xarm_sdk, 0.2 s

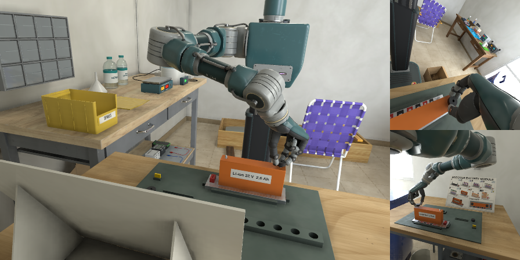R 430 75 940, 1 -1 -100, -67 75 -1, 17, tips 14 29 124, 25 60 125, 6 62 125, -10 43 56, -22 42 51. Base. Camera 1101 28 1250, -90 -26 -35, -29 96 4
arm.set_servo_cartesian([430.1, 75.4, 940.0, -179.2, -0.3, -138.2])
arm.set_gripper_position(150)
arm.move_thumb(14.2, 29.4, 123.7)
arm.move_index(24.6, 60.2, 125.5)
arm.move_middle(6.0, 62.3, 125.0)
arm.move_ring(-10.0, 43.2, 55.8)
arm.move_little(-21.9, 42.0, 50.9)
base.move(0.0, 0.0, 0.0)

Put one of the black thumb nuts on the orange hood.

arm.set_servo_cartesian([429.2, 75.6, 938.7, -179.5, 0.2, -162.7])
arm.set_gripper_position(18)
arm.move_thumb(17.0, 44.1, 119.3)
arm.move_index(21.9, 51.9, 122.6)
arm.move_middle(5.9, 55.9, 122.9)
arm.move_ring(-10.3, 42.6, 56.1)
arm.move_little(-21.5, 41.9, 51.2)
base.move(0.0, -0.3, 0.0)
